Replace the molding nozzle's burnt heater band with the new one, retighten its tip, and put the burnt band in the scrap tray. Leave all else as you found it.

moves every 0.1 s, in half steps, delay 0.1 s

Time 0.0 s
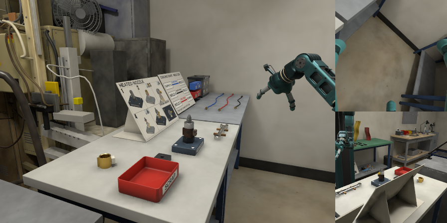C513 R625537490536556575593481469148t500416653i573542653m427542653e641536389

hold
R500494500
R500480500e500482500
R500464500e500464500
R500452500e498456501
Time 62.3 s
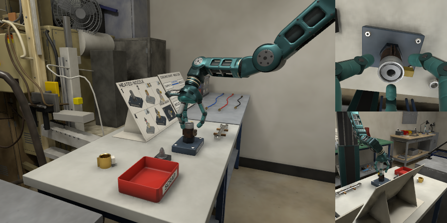C513 R522564464500600500571500571059t500462652i533519652m467519652e584498434

Rt500504500i496498500m504498500
Rt500504500i496498500m504498500
Rt500504500i496498500m504498500
Rt500504500i496498500m504498500
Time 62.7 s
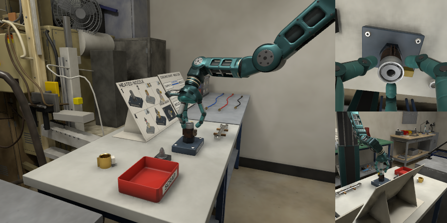C513 R522564464500600500571500571048t500468652i528516652m472516652e584498434

Rt500504500i496498500m504498500
Rt500504500i496498500m504498500
Rt500504500i496498500m504498500
Rt500499500i499500500m504498500
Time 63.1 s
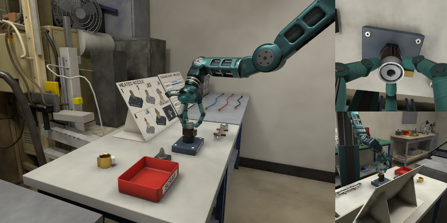C513 R522564464500600500571500571039t500472652i524514653m476514652e584498434

Rt500502499i495497498m504498498
Rt500508497i489494495m510494495
Rt500511496i486492494m512493494
Rt500509497i489493495m510494496
hold
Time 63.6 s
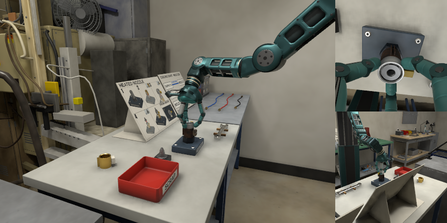C513 R522564464500600500571500571036t500473652i523513652m478513652e584498434

hold
hold
hold
R500498500
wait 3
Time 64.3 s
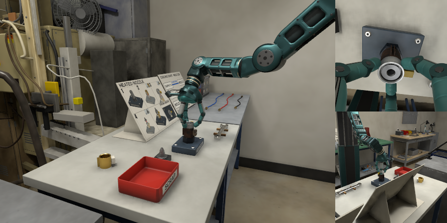C513 R522564464500600500571500571036t500473652i523513652m478513652e584498434

R500498500
R500488500
R502476501
R506462502501504503500
R516456501504508505500
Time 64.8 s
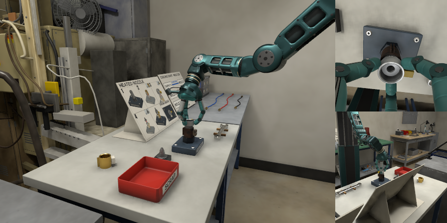C513 R522560464500600500571500570036t500473652i523513652m478513652e585498434

R540466506508516510500t500509497i489492495m510493496
R566486509510526514500t500510496i487491494m512492494
R582514511509532516500t500511496i485490493m514492494
R582538511505534513500t500512496i485490493m515491494
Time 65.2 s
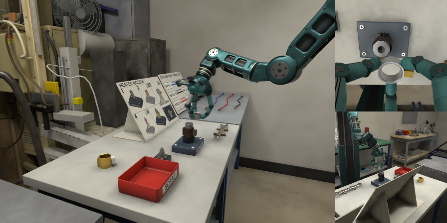C513 R532555466491599506580503559036t500473652i523513652m478513652e595507428

R575560511500534507500i485490493
R565572511497534501500i485490493
R554578510492534494500
R542578510488532489500i485490493m514491493
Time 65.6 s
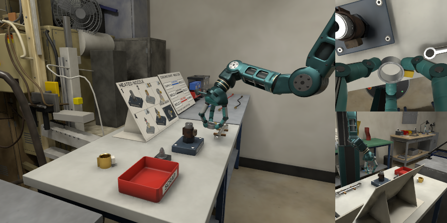C513 R548568469489599508592507537035t500473652i523513652m478513652e610516419

R529572508487528486500i485490493m514491493
R518558505487522486500i485490493m514491493
R511534502494512491500i485490493m514491493
Rt500512495i485490493m514491493
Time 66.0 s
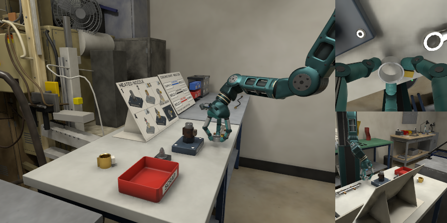C513 R553582470499600499598501519035t500473652i523513652m478513652e610516420

Ri485490493m514491493
R499498497500500500500i485489493m514491493
Ri485489493m514491493
R500502500i485489493m514491493
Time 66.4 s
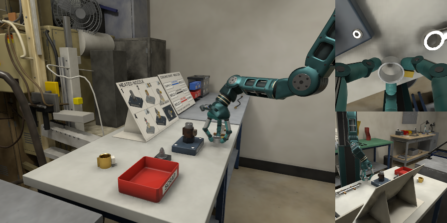C513 R554582470500600500598500518035t500474652i523513652m478513652e610516421

R499512502500502500500i485489493m514491493
R499522502i485489493m514491493
R500524500500502500500i485489493m514491493
R500518500500502500500i485489493m514491493
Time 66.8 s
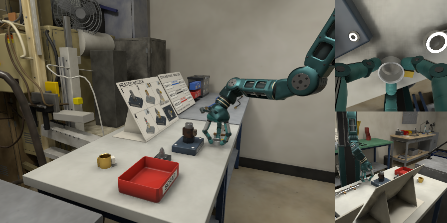C513 R553585470500600500599500517035t500474652i523513652m478513652e610516421

R500510500i485489493m514491493
Ri485489493m514491493
Ri485489493m514491493
Ri485489493m514491493
Rt500509497i489492495m511493495
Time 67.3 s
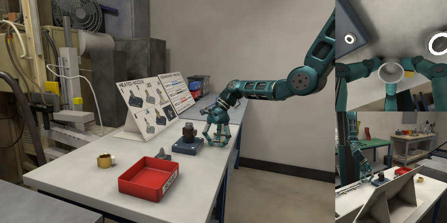C513 R554587470500600500599500516035t500474652i523513652m478513652e610515421

Rt500503499i496497499m504498499
Rt500499500i501500500m499500500
Rt500499500
Rt500498500i501501500m499501500
Rt500498500i502501500m498501500
Rt500494500i505503500m494504500
Ri507504500
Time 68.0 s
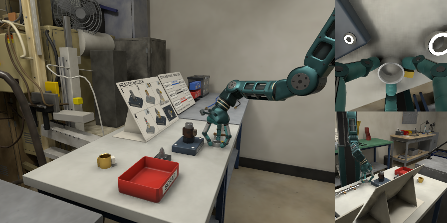C513 R554587470500600500599500516040t500471652i525514652m476514652e610515421

Ri507504500m495503500
Ri506503500
hold
hold
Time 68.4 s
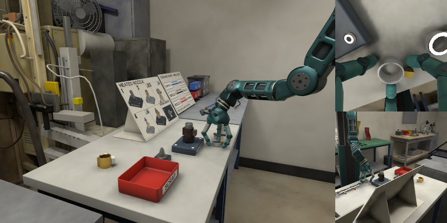C513 R554587470500600500599500516053t500465652i531518652m470517652e610515421

Ri501501501
Ri500500501
hold
R500498500t500495500i503502500m496502500
R500484500t500490500i509505500m491505500
R498468499502500501500i507504500
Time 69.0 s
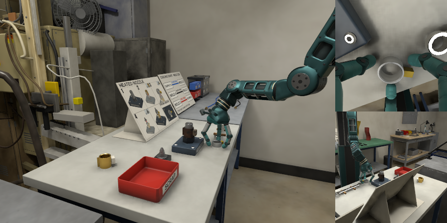C513 R554587470500600500599500516059t500463652i534520653m468518652e610515421

R497464498509502511500i503502500
R495466497517502521500
R493468495522502528500
R492470494523504530500
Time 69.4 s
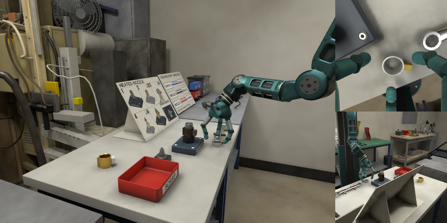C513 R552579470489599508598509516073t500456652i539523653m461522652e614518416

R489470495523504530500
R486470495523504530500
R482468495523504530500
R476466493523504530500
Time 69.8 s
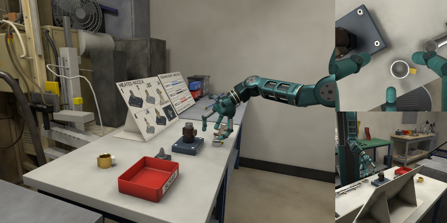C513 R549572469468591525594529516073t500456652i539523653m461522652e622521405

R464456492520504531500
R449448489516506526500
R433446488502508511500
R423450488489506495500
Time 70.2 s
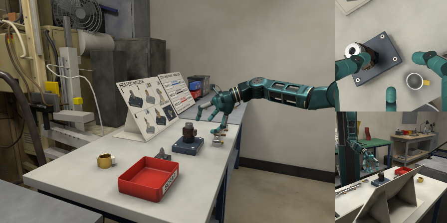C513 R540562467453580537588544517073t500456652i539523653m461522652e626522399

R424466491479506481500
R436486494475506476500
R452512496477504477500
R469534496480504479500
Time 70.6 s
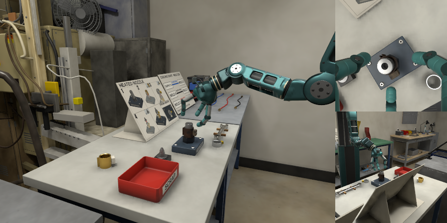C513 R525557465466590527594534507073t500456652i539523653m461522652e614520408

R485548494489502488500
R497552498
R501546498
R502532501
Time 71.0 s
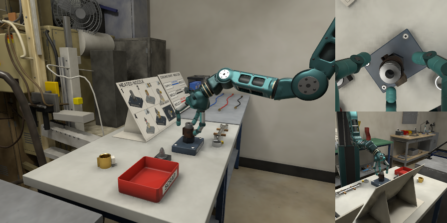C513 R522567464473594521596526504073t500456652i539523653m461522652e607517412

R500518500
hold
hold
hold
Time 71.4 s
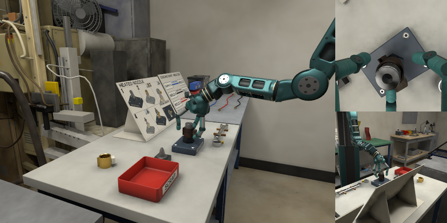C513 R522570464473594521596527504073t500456652i539523653m461522652e607517412

Rt500504501i496497500m504498501
hold
Rt500505500i495497500m504498500
Rt500505500i495497500m505497500
Rt500506500i495497500m505497500
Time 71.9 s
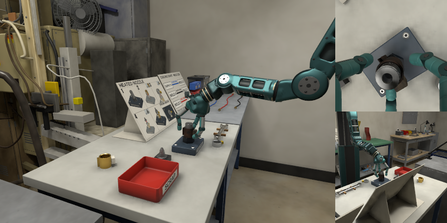C513 R522570464473594521596527504064t500460653i535520653m465520653e607517412

Rt500505500i495497500m505497500
Rt500505500i495497500m505497500
Rt500505500i495497500m505497500
Rt500505500i495497500m505497500
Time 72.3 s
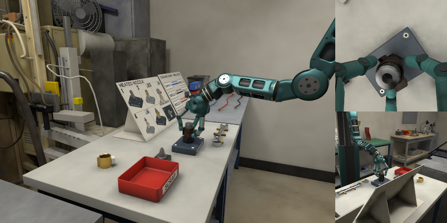C513 R522570464473594521596527504050t500467653i529517653m471517653e607517412

Rt500505500i495497500m505497500
Rt500505500i495497500m502499500
Rt500501500i495497500
Rt500503499i496497498m505497498
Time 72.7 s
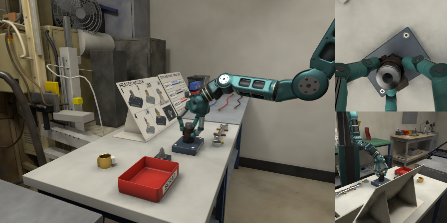C513 R522570464473594521596527504041t500472653i524514653m474515653e607517412

Rt500508496i490494495m512493495
Rt500511496i488493494m514492494
Rm512493495
Rt500509497
hold
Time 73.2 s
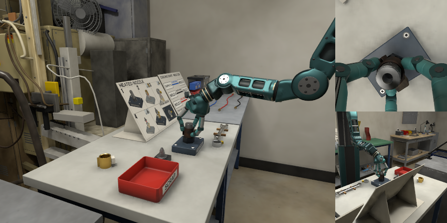C513 R522570464473594521596527504038t500473652i523513652m476514652e607517412

hold
R502492501
R502480501
R502464501
R502448501t500510496i486492494m513493495
R501436491500498500500t500511496i485491493m515492494
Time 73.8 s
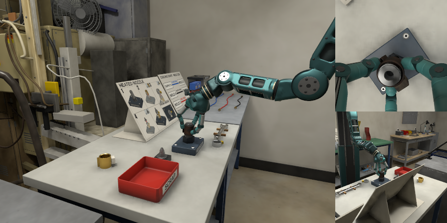C513 R522567464473594521596527504038t500473652i523513652m476514652e607517412

R501428477502496501500t500510496i486492494m513493495
R504450449501494503500t500508497i488493495m510494496
R502492416501490503500t500508497i486492494m510494496
R502530402501486503500t500510497i484491493m512494495
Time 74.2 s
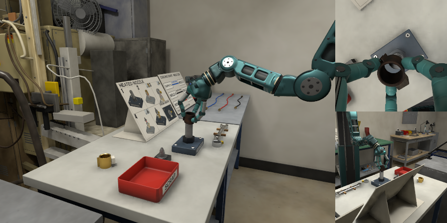C513 R523554459471593521596528507036t500474652i524514652m477513652e609518410

R503552405499486502500t500511496i483490492m514493494
R504568417498486499500t500512495i482489491m514492493
R503578429498486496500m514492494
R503578443496486495500
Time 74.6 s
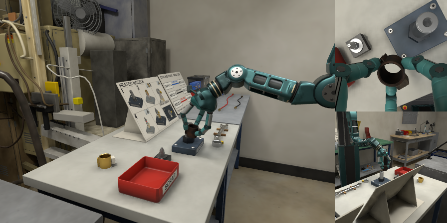C513 R523564439469593518595528516036t500474652i524514652m478513652e617521402

R503570461496490495500
R501550477497494498500
R500522490498496499500
hold
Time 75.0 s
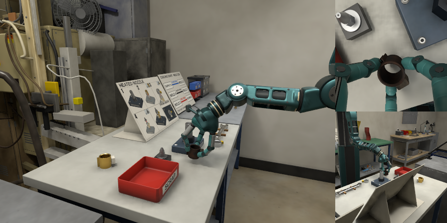C513 R524578430471595514594525523036t500474652i524514652m478513652e618521400

Rt500511496i483489492m515493494
Ri483489492m515493494
R499504502497500498500i483489491m515493494
R499512502491500492500i482489491m515493494
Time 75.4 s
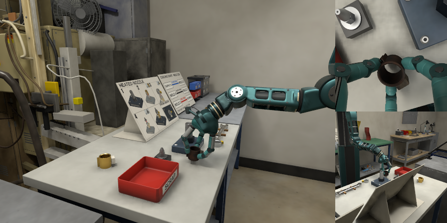C513 R524579429471595514594525524036t500474652i524514652m478513652e618521400

R497518501489500488500i482489491m515494494
R499518502489500488500i483489492m515494494
R499512502492500490500i483489492m515494494
Ri483489492m515494494
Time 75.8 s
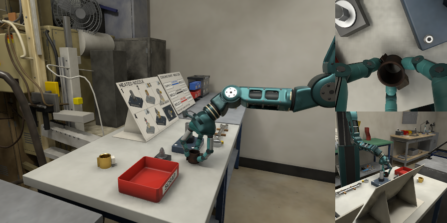C513 R524582429478597507596520522036t500474652i523514652m477513652e613520403

Ri483489492m515494494
Ri483489492m515494494
Ri483489491m515494494
Rt500506498i491494496m508497497
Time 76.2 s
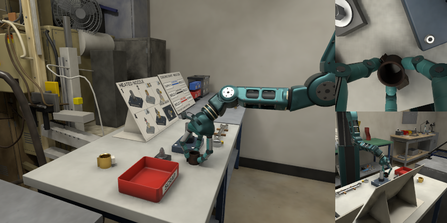C513 R524583429481598506596518522036t500474652i523514652m477513652e612520403

R499500502t500501500i499500500m501500500
Rt500499500i501500500m499500500
Rt500498500i501501500m499501500
Rt500498500i501501500m498501500
Rt500497500i502501500m498501500
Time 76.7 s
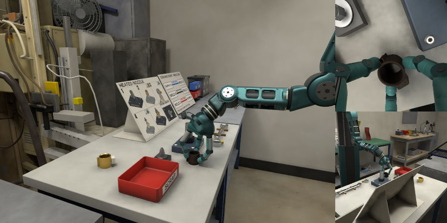C513 R524583430480598506596518522041t500472652i526515653m476514652e611520403

Rt500494500i505503500m495503500
Ri504502500m495503500
hold
hold
Rt500499500
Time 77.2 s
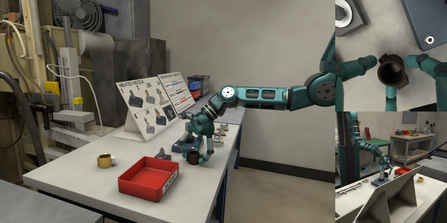C513 R524583430480598506596518522052t500466652i530517653m470517652e611520403

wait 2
R500482500t500495500i505503499m495503500
R499462497t500490500i509505499m491505500
R491446492499500504500i508505500
R478440482499500509500
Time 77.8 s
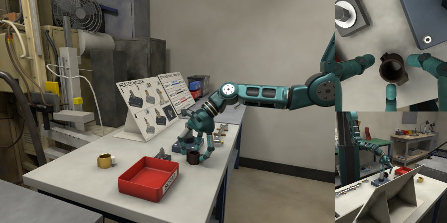C513 R524579429480598506596518522062t500460652i534520652m466520652e612520403

R455446464497500515500
R431460445495498521500
R421472435492498522500
R417478433492500519500
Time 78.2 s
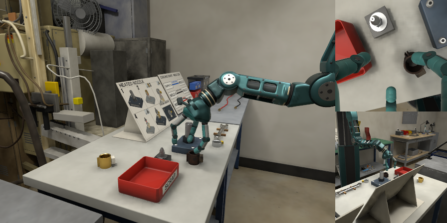C513 R514568422470595504593529522073t500455652i539522653m461522652e610519402

R416482432491500516500
R416486432492498512500
R416490432492498509500
R416496435491498506500
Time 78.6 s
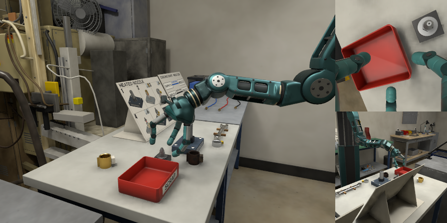C513 R496564407460592498589540520073t500455652i539522653m461522652e600517400

R424504440492498502500
R438506450493500500500
R464506471496500499500
R490502490
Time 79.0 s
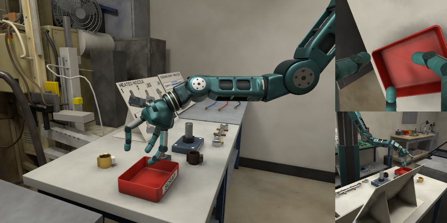C513 R480564394458591492589542519073t500455652i539522653m461522652e585509398

hold
hold
hold
hold
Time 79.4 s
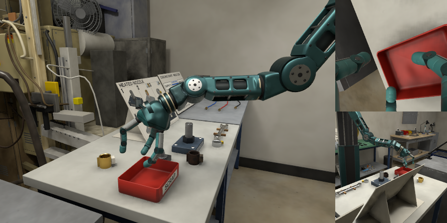C513 R479565392459591491589542518073t500455652i539522653m461522652e583508397

B504500500
B514500500
B529500502
B542501508
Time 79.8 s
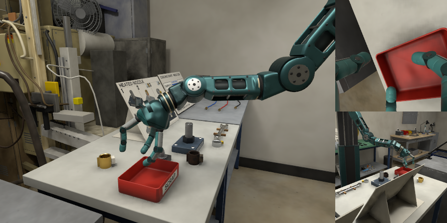C513 R478564395458590492589543517073t500455652i539522653m461522652e582508400

B552501511
R491506506 B558502509
B559502507
B555502506
